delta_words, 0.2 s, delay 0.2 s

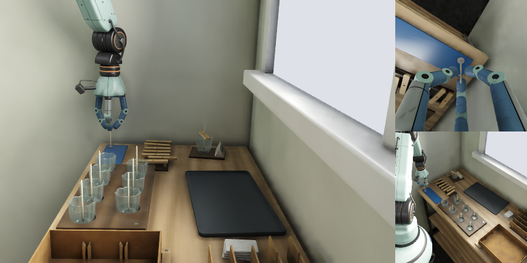R -250 314 1202, 0 100 0, -6 0 100, 15, tips 0 -15 146, 14 8 147, -13 8 146. Base. Camera 390, 1 26 97, 100 -4 0

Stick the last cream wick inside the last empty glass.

R right 0 close 13t500509501i493496500m506496500
